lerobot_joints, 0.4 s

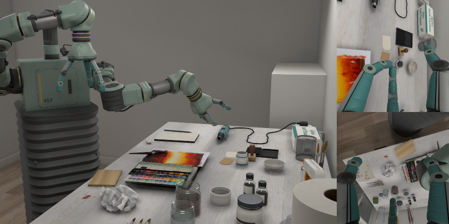R joints 120 7 -88 80 -106 125 122, 452 26 373, 0 0 -100, 0 100 0, 142, tips 0 -82 147, 71 41 147, -71 41 147. L joints 82 -16 80 104 70 70 -20, 430 572 181, -7 65 -76, 10 76 64, 52, tips 0 82 147, 8 -5 147, -8 -5 147. Torso joints 287. Camera 1709 -286 552, -87 44 -21, 45 89 -1
{"right_j1.pos": 120.1, "right_j2.pos": 6.9, "right_j3.pos": -87.6, "right_j4.pos": 79.8, "right_j5.pos": -105.5, "right_j6.pos": 125.3, "right_j7.pos": 122.2, "right_grip.pos": 100, "right_thumb_x.pos": 0.0, "right_thumb_y.pos": -81.8, "right_thumb_z.pos": 146.7, "right_index_x.pos": 70.7, "right_index_y.pos": 40.8, "right_index_z.pos": 146.8, "right_middle_x.pos": -70.7, "right_middle_y.pos": 40.8, "right_middle_z.pos": 146.8, "left_j1.pos": 82.4, "left_j2.pos": -15.7, "left_j3.pos": 79.8, "left_j4.pos": 104.1, "left_j5.pos": 69.8, "left_j6.pos": 70.1, "left_j7.pos": -19.6, "left_grip.pos": 37, "left_thumb_x.pos": 0.0, "left_thumb_y.pos": 82.2, "left_thumb_z.pos": 146.5, "left_index_x.pos": 8.3, "left_index_y.pos": -5.3, "left_index_z.pos": 146.6, "left_middle_x.pos": -8.3, "left_middle_y.pos": -5.3, "left_middle_z.pos": 146.6, "t1.pos": 287.2}

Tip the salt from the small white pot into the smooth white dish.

{"right_j1.pos": 120.1, "right_j2.pos": 6.9, "right_j3.pos": -87.5, "right_j4.pos": 79.8, "right_j5.pos": -105.5, "right_j6.pos": 125.3, "right_j7.pos": 122.2, "right_grip.pos": 100, "right_thumb_x.pos": 0.0, "right_thumb_y.pos": -81.8, "right_thumb_z.pos": 146.7, "right_index_x.pos": 70.7, "right_index_y.pos": 40.8, "right_index_z.pos": 146.8, "right_middle_x.pos": -70.7, "right_middle_y.pos": 40.8, "right_middle_z.pos": 146.8, "left_j1.pos": 75.2, "left_j2.pos": -17.4, "left_j3.pos": 80.1, "left_j4.pos": 97.0, "left_j5.pos": 70.6, "left_j6.pos": 59.9, "left_j7.pos": -39.8, "left_grip.pos": 37, "left_thumb_x.pos": 0.0, "left_thumb_y.pos": 82.0, "left_thumb_z.pos": 146.6, "left_index_x.pos": 8.2, "left_index_y.pos": -5.3, "left_index_z.pos": 146.6, "left_middle_x.pos": -8.2, "left_middle_y.pos": -5.3, "left_middle_z.pos": 146.6, "t1.pos": 287.2}
